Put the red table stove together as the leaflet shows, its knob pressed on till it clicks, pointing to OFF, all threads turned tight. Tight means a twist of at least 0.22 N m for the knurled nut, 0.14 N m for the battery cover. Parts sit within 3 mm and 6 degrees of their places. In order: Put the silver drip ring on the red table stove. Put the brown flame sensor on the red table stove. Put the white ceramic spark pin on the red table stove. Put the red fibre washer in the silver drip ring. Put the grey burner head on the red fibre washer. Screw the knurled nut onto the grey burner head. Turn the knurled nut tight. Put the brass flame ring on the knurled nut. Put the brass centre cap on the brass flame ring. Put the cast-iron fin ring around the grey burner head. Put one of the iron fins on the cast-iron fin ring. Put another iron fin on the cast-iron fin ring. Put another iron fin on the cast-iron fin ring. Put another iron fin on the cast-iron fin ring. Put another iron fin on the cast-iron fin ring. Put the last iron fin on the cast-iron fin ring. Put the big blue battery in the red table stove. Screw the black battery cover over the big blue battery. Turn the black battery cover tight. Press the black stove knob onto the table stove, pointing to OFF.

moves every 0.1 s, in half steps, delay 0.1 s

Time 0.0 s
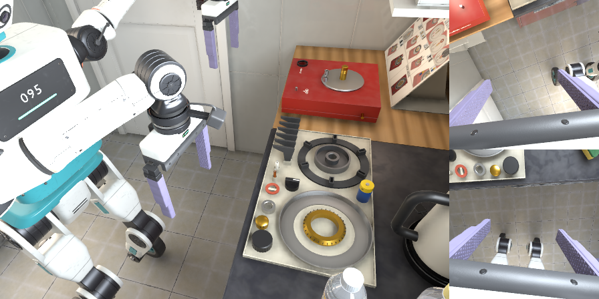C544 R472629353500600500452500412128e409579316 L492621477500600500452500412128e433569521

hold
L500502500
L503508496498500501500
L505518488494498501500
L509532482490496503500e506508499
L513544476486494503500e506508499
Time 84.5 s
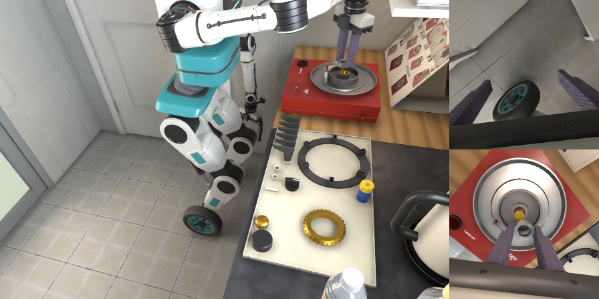C544 R593645496499600500540500408037e535579448 L514810594496600495570499428128e511667597

R509514509
hold
hold
hold
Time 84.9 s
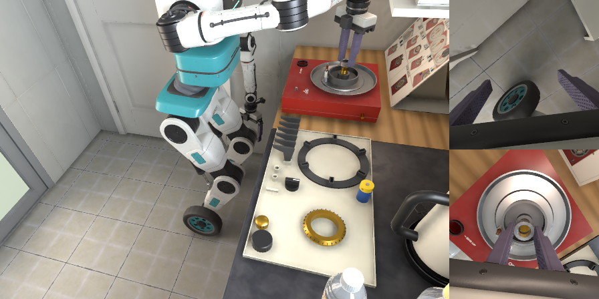C544 R595647499500600500545500411037e536581453 L514810594496600495570499428128e511667597

hold
R501504497
R501508497
R500512500
R500512500
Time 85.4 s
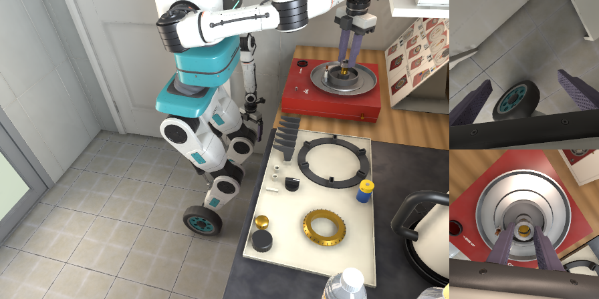C544 R596648499500600500544500410037e536582453 L514810594496600495570499428128e511667597

R500510500
R500510500
R500510500
R500510500
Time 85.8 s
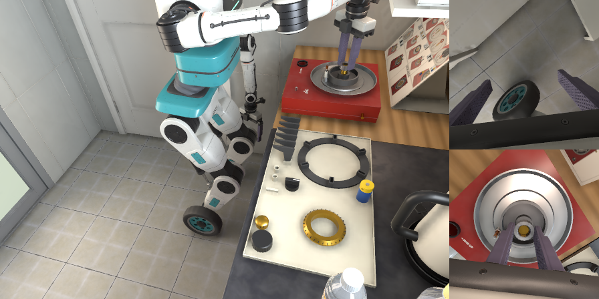C544 R595651499500600500545500410037e536583453 L514810594496600495570499428128e511667597

R500510500
R500510500
R500512500
R500508500
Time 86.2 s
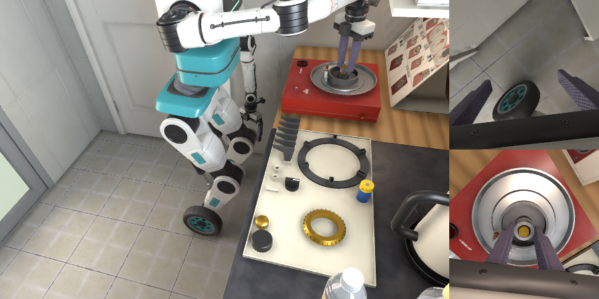C544 R595653499500600500544500410037e537584452 L514810594496600495570499428128e511667597

hold
hold
R502504499500546500500
R502504499500590500500
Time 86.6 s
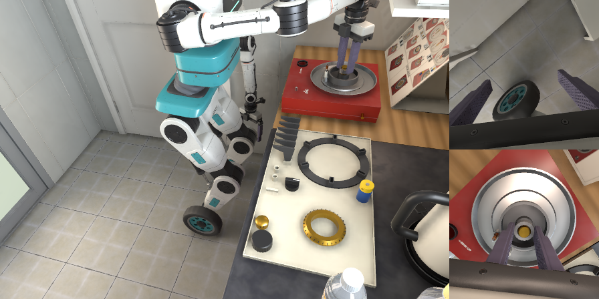C544 R595654499500600500540500408037e537584452 L514810594496600495570499428128e511667597

R502504499500604500500
R502504499500608500500
R502504499500608500500
R502504499500608500500
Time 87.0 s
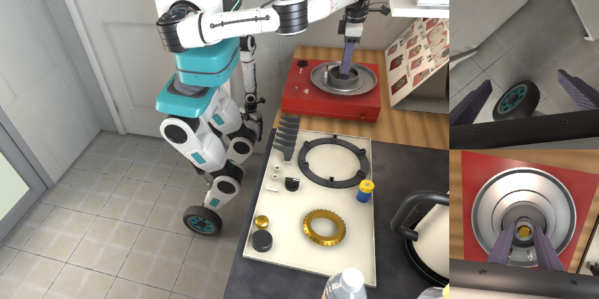C544 R595654499500600500453500412037e537583453 L514810594496600495570499428128e511667597

R502504499500608500500
R502504499500606500500
R502504499500606500500e498488501
R502504499499608498500
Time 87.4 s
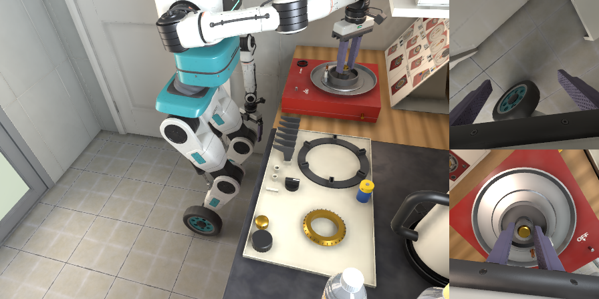C544 R595654499500600500407500464037e536583453 L515810594496600495570499428128e511667597

R502504499499608498500
R502504499500608500500
R502502499500608500500
R502502499499606498500
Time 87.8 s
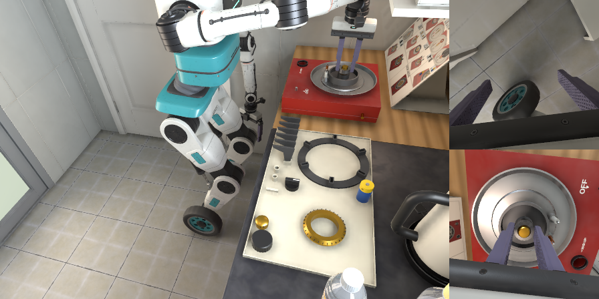C544 R595654499500600500415500553037e536580454 L514810594496600495570499428128e511667597

R502502499499606498500
R502502499500608500500
R502502499500606500500
R502502499499606498500
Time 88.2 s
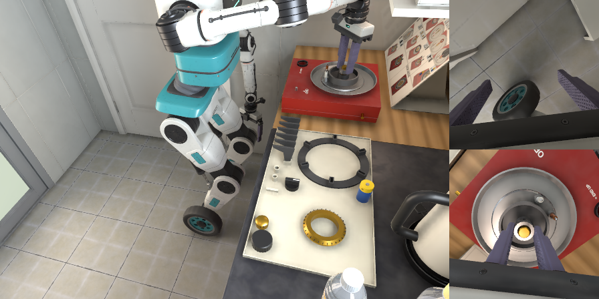C544 R595654499500600500471500596037e536579454 L514810594496600495570499428128e510667597

R502502499499606498500e498486505
R502502499500606500500
R502502499500606500500
R502502499500606500500
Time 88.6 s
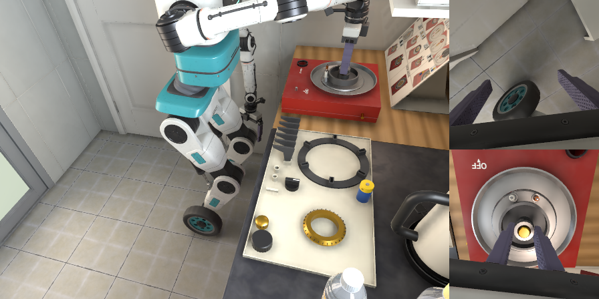C544 R595654499500600500550500587037e536576455 L514810594496600495570499428128e511667597

R502502499500606500500
R502502499500606500500
R502502499498606501500
R502502499498606501500
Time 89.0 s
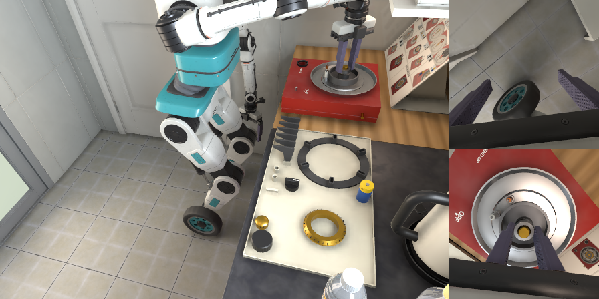C544 R595654499500600500597500523037e535574455 L514810594496600495570499428128e511667597

R502502499500606500500e496484511
R502502499500598500510
R502502499500560500509
R502502499500520500500
